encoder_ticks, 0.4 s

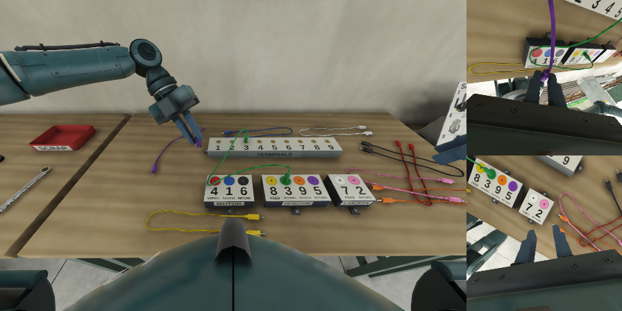R joints 118 100 -88 118 109 -99 -19, 326 -415 214, 26 24 -93, 67 -74 0, 30. L joints 106 39 -104 88 140 -82 45, 434 101 162, -38 -47 -79, 13 -88 46, 14. Torso joints 349. Base. Head 0 46. Camera 110 0 429, 70 0 -72, 0 -100 0
3396,3185,1052,3387,3283,916,1834,30,3256,2486,863,3047,3642,1115,2564,14,349,0,0,2048,2048,2568

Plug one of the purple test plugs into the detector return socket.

3396,3185,1052,3386,3284,916,1834,30,3249,2447,922,3076,3639,1239,2480,0,349,0,0,2048,2049,2567
